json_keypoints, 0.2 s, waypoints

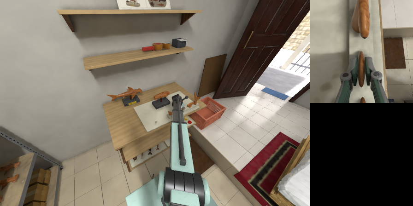R 597 -545 66, 1 -57 -82, -100 -1 0, 13. Base. Camera 28 130 877, 65 -36 -67, -48 -88 0
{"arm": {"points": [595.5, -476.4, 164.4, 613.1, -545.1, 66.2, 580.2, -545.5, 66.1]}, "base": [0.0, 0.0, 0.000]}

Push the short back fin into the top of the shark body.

{"arm": {"points": [595.7, -476.1, 170.8, 606.8, -545.1, 72.7, 586.8, -545.3, 72.6]}, "base": [-0.5, 0.0, 0.000]}
